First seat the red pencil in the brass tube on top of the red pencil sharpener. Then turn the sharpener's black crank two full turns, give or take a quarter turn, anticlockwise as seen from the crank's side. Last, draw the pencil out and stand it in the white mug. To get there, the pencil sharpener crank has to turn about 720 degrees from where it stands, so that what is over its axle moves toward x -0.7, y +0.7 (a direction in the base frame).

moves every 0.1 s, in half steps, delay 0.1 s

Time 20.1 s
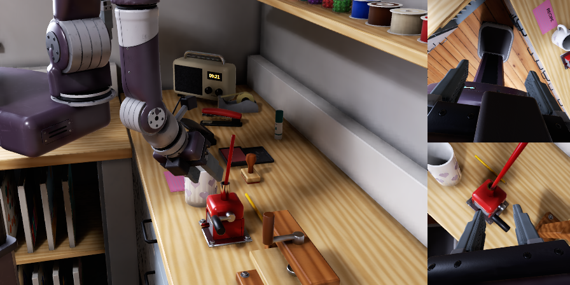C523 R496624487548575546586468461045e462512468 L422568575501600500586499449094e364479556

R497538466459462476500
R497538468459462478500
R499540474461466482500
R501540482465470485500
R508540492476478489500
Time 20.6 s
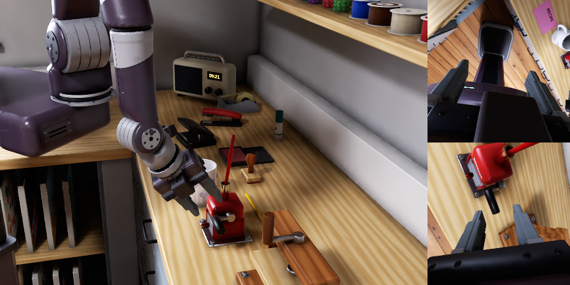C523 R496636478550579534583445507045e459521468 L422568575501600500586499449094e364479556

R514538499484486493500
R514530505492492496500
R510522510e518520499
R506512506
hold
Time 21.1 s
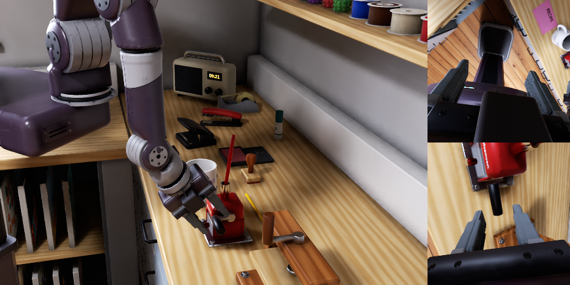C523 R499644479550580532579442521045e462529469 L422568575501600500586499449094e364479556

hold
hold
R498498502
hold
R500498502
R500498504
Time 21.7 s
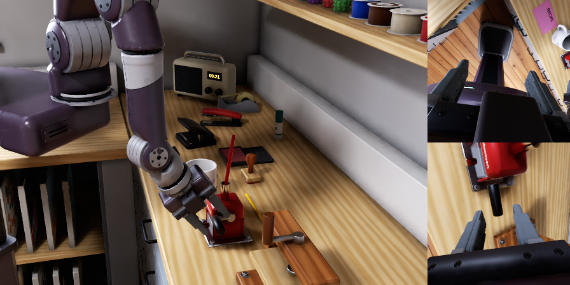C523 R499645479551580531579442521045e463530469 L422568575501600500586499449094e364479556

hold
hold
hold
R502508506500500500496
R506518512e516516501
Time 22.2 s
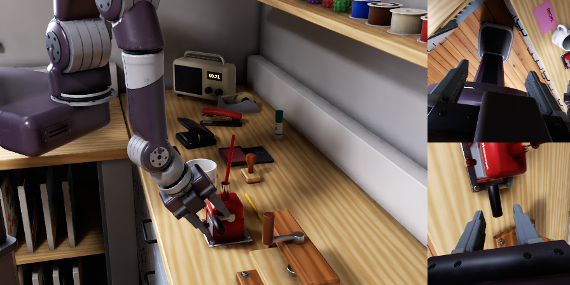C523 R500645479551580531579442521045e463530469 L422568575501600500586499449094e364479556

R509528520498502500496e526524501
R513532520498502500500e528528503
R511526516500500500496
R508516512500500500500
R502508506500500500496
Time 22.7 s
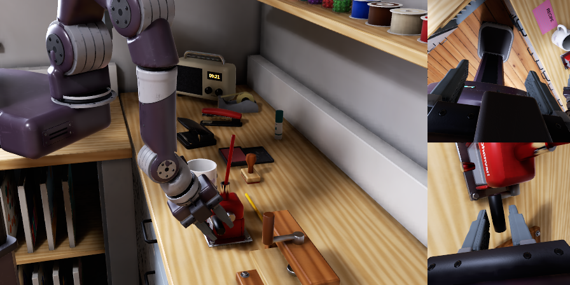C523 R503652483550581531579443520033e468536470 L423568575501600500586499449094e364480556

hold
R498498502500500500496
hold
R498498502500500500496
R498498500
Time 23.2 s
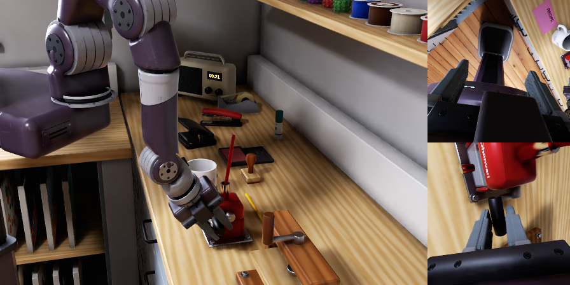C523 R503653484550581531579443520021e469537470 L422568575501600500586499449094e364480556

R498498500498500500496
hold
R498498500500500500496
hold
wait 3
R506522504
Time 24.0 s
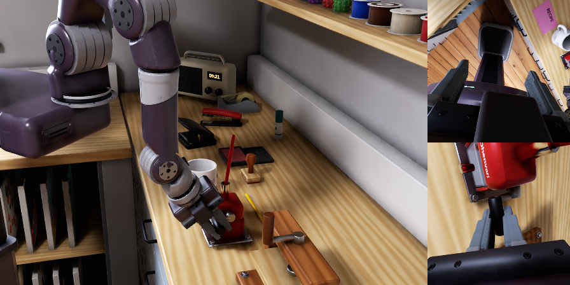C523 R503653483550581531580443520019e469537470 L422568575501600500586499449094e364480556

R516544507500498498500
R524546511
R530534511
R533522513
R537514515
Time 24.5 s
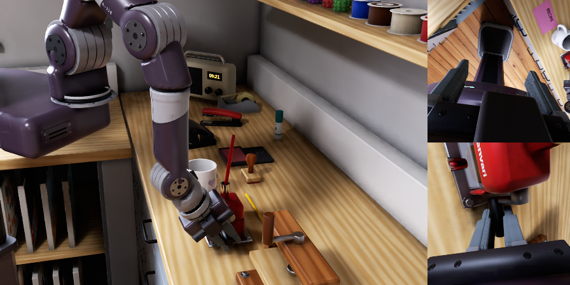C523 R509662485551580531579442520019e473546471 L422568575501600500586499449094e364480556

R539504516
R539496516
R541486516
R541480514
R533472513
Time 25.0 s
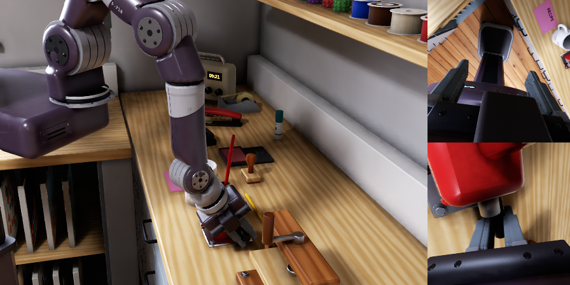C523 R518660487551581531579443520020e478546476 L422568574501600500586499449094e364480556

R528466511
R516460507
R506456504
R490456498
R476456493
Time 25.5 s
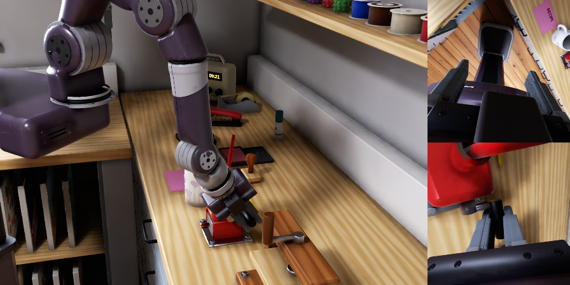C523 R519651488550581531580443520019e478537478 L422568574501600500586499449094e364480556

R464464489
R455476486
R451492484
R453508484
R459528488
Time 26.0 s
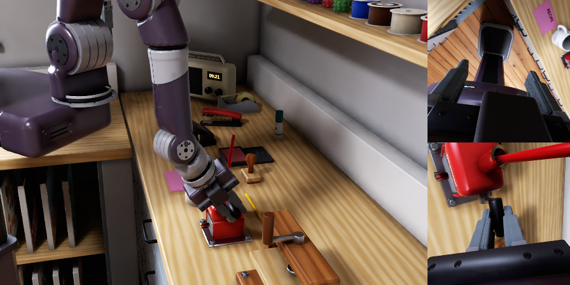C523 R509645486551580532579441520019e471530475 L422568575501600499586499449094e364480556

R470540491
R482548497
R494548500
R506548504e520544495
R516546505e528542495
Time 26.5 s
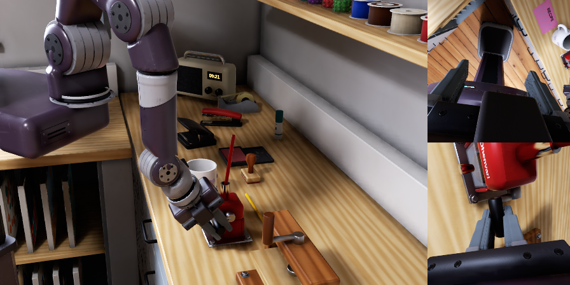C523 R504655484551580531579442520019e469539471 L422568574501600500586499449094e364480556

R526538509
R530528511
R533518513
R537510513
R541500514
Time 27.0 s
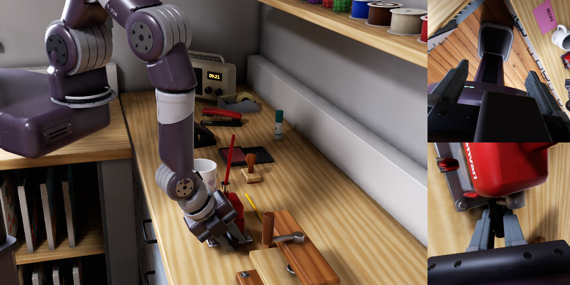C523 R511662486551580531579442520019e475547472 L422568575501600500586499449094e364480556

R541494516
R541484514
R541476514
R533468513
R524464511
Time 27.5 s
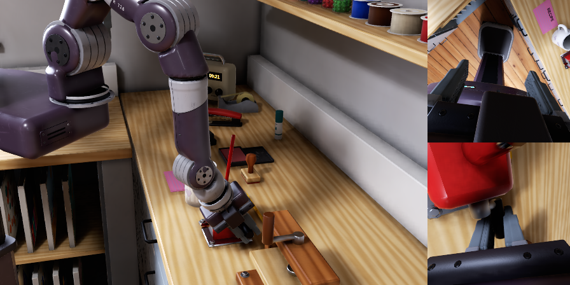C523 R519658488550581531579443520020e479544477 L422568574501600500586499449094e364480556

R512460506500498498505
R500456502
R484456497
R472458491500500498505
R459468488
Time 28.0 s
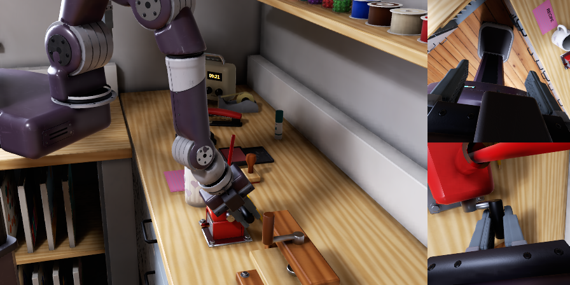C523 R518649488550581531579443521019e477534478 L423568575500600500586499449094e364480556

R453480484
R451498484
R455516484
R461534487
R474544491e507534478
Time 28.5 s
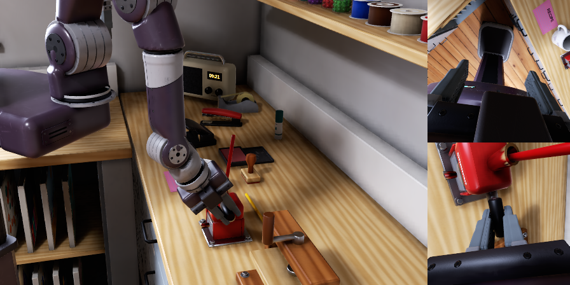C523 R507646485551580532579441519019e470531473 L422568575501600499586499449094e364480556

R486546497e511540484
R496546500
R502530502
hold
hold
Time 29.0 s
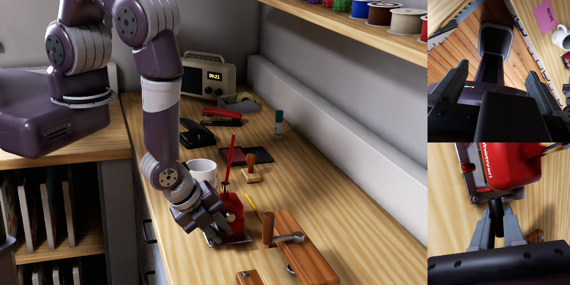C523 R504656484551580531579442520019e471540469 L422568575501600500586499449094e364480556

hold
R500500502498498500521
hold
hold
R500498502
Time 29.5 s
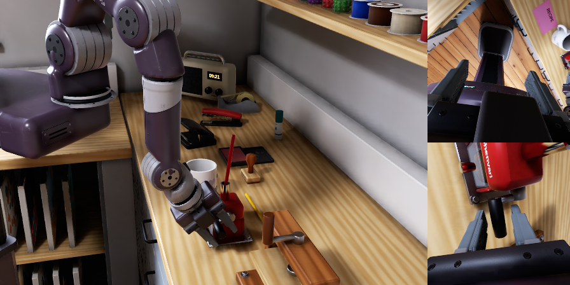C523 R504656484550581531579442521040e471540470 L422568575501600500586499449094e364480556

R498496500500500500504
R492488496
R486476493
R478462489500502500500
R474450489504506502500
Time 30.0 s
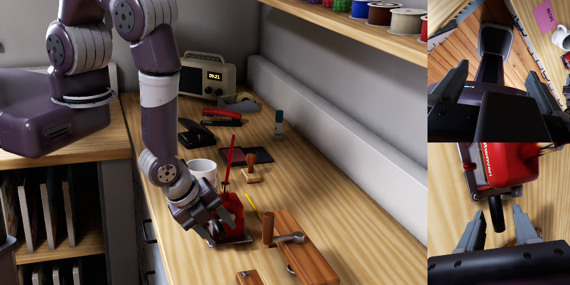C523 R502653483550581531579443521044e470538469 L422568575501600500586499449094e364480556

R476440493512512508500
R480430499520520511500
R486424505531528515500
R492420512537534519500
R495420516541536520500
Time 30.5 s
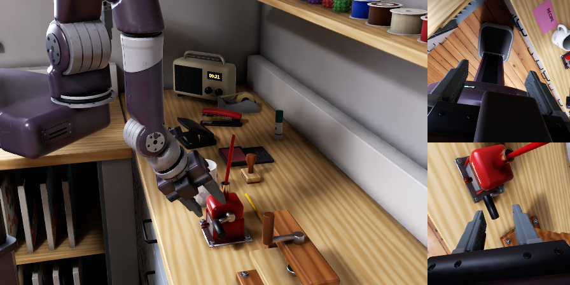C523 R497635482549579536586449496044e464522467 L422568575501600500586499449094e364480556

R493420518541538522500
R491424520541538524500
R493426522541536524500
R495434524539534524500
R497446526535530525500e496462508
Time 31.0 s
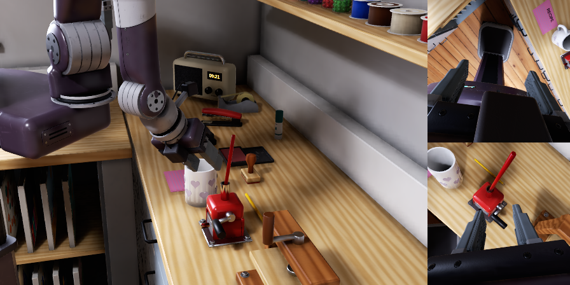C523 R496614486547574547584478451044e461504469 L422568575501600500586499449094e364480556

R501464528529524519500e506478504 Le506490502
R507484528521516513500
R509502524510508508500
R509508518504504502500
R504506510
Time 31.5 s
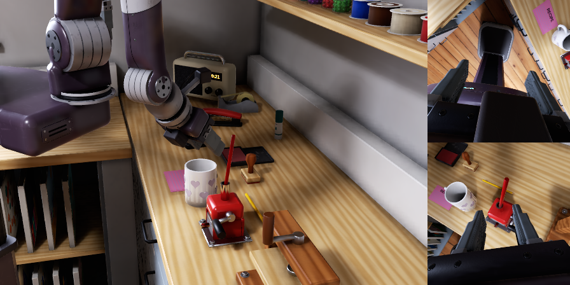C523 R497609493545571553577500436044e462499471 L422568575500600500586499449094e365479556

hold
R498498502500500500500
hold
R498498502500500500525
R502500506
R506500512500500500511
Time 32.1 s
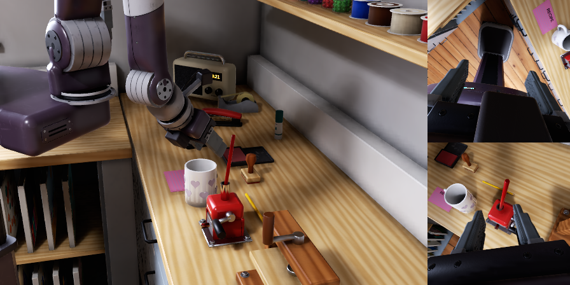C523 R498610493546571554576500435046e463500471 L422568575501600500586499449094e365479556

R509502518
R513502524
R515504529
R517504529
R517504529
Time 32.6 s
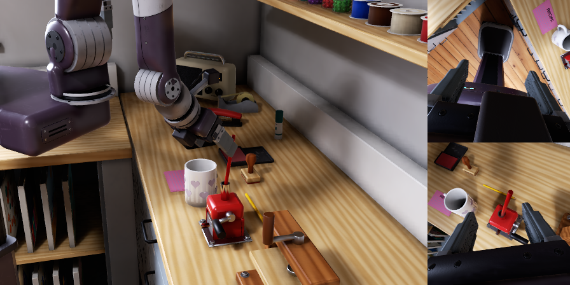C523 R501611498545571554576500435072e467501475 L422568575501600500586499449094e365479556

R515502525
R511502520
R507500514
R502498508502502498500
hold
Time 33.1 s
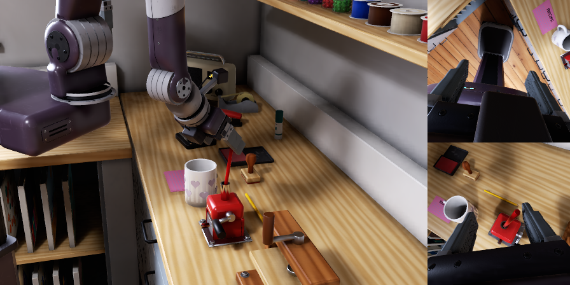C523 R505612504545571554576500435072e470502479 L422568575501600500586499449094e365479556

R498498500500500500500
hold
hold
R502498506
R506498512
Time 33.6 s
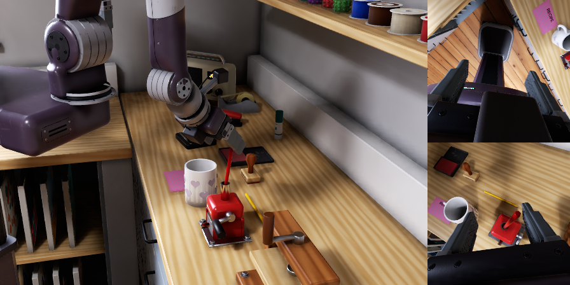C523 R505612504546571554576500435072e470503479 L422568575501600500586499449094e365479556

R509498516
R507498514
R504498508
hold
hold
